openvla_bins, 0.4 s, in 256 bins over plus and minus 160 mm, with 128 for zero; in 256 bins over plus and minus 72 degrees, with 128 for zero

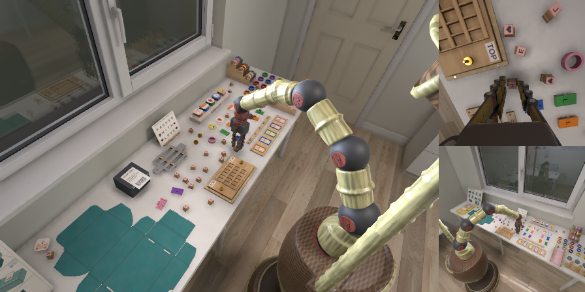R 94 -2 1465, -6 70 71, -71 -53 46, 27. Base. Camera 1085, 7 -69 -72

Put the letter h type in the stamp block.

128 129 129 128 128 128 21 128 128 128
